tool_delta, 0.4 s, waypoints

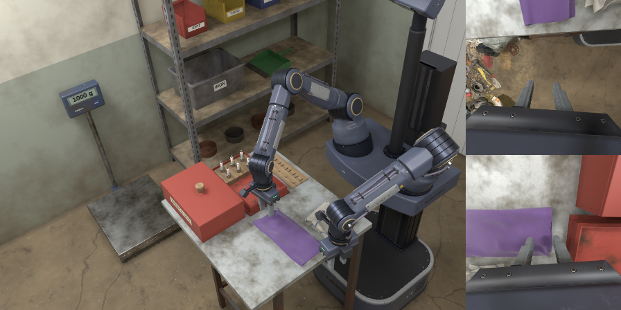R 10 1250 1125, 4 100 -5, -64 6 76, 36. L 214 1181 827, 0 100 1, 89 0 45, 35. Base. Camera 1301, -6 65 76, 100 9 0

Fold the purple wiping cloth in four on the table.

R500500500 L490498499500499502500 B500500500
